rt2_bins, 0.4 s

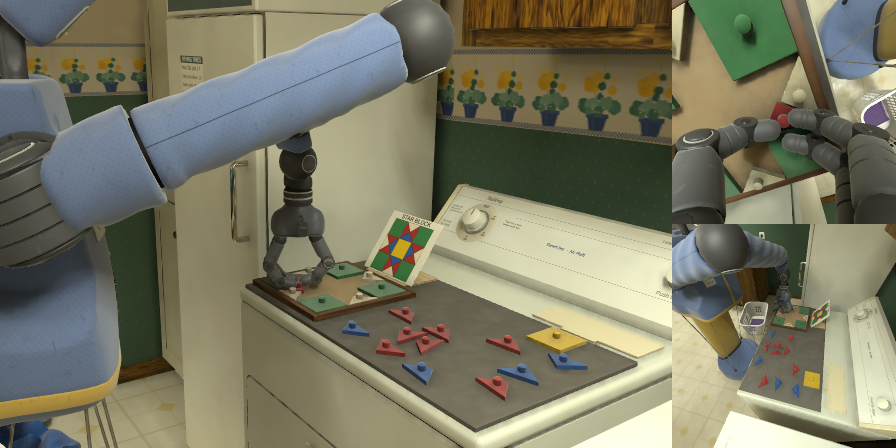R 546 167 27, -1 0 -100, -98 21 1, 4, tips 0 -15 159, 15 13 160, -15 9 159. Base. Camera 153 -1168 523, 33 91 -25, 94 -33 1

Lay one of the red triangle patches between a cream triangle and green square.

0 126 128 127 128 128 128 254 128 128 128 128 128 128 128 128 128 128 128 128
